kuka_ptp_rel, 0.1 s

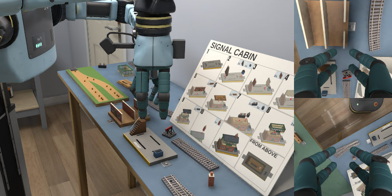R joints 131 67 -122 107 -74 92 126, 442 -322 1092, 0 0 -100, 0 100 0, 27, tips 19 -22 131, 19 22 131, -19 22 131, -19 -22 131. L joints 85 31 -95 108 -97 84 107, 415 66 942, 0 0 -100, 87 50 0, 23, tips 19 20 131, 19 -20 131, -19 -20 131, -19 20 131. Torso joints 733. Base. Camera 454 -816 1310, -4 92 -38, 100 5 -1

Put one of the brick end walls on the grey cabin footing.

R: GRIP(26.9)
L: PTP_REL {A1 -0.84, A2 -0.21, A3 -0.64, A4 -0.50, A5 -0.96, A6 -0.85, A7 -0.08}
L: GRIP(12.5)
L: SET_thumb({thumb_x 0.0, thumb_y 4.7, thumb_z 2.0})
L: SET_index({index_x 0.0, index_y -6.8, index_z 2.9})
L: SET_middle({middle_x 0.0, middle_y -6.9, middle_z 3.0})
L: SET_ring({ring_x 0.0, ring_y 6.8, ring_z 3.0})
